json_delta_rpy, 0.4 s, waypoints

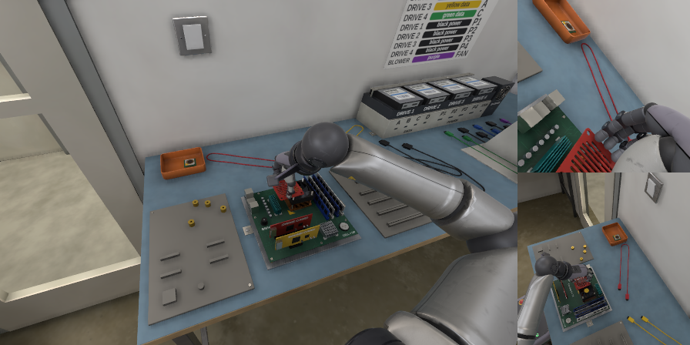R 424 -286 92, 0 1 -100, 98 -20 0, 45, tips 12 10 104, 17 66 105, 3 68 105, -10 62 102. Base. Head -30 42. Camera 122 -45 477, 64 -37 -67, -50 -87 0

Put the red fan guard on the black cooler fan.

{"arm": {"position": {"x": -0.1, "y": -37.0, "z": -7.4}, "rotation": {"roll": -0.3, "pitch": 0.0, "yaw": -0.1}, "grip": 0.37, "thumb": {"thumb_x": 1.4, "thumb_y": 15.3, "thumb_z": -1.9}, "index": {"index_x": -0.1, "index_y": -7.8, "index_z": -1.0}, "middle": {"middle_x": -0.1, "middle_y": -4.5, "middle_z": -0.8}, "ring": {"ring_x": 0.0, "ring_y": 0.1, "ring_z": 0.0}}, "base": {"forward": -0.1, "left": -0.1, "turn_left": 0.0}, "head": {"pan": -0.1, "tilt": 0.0}}
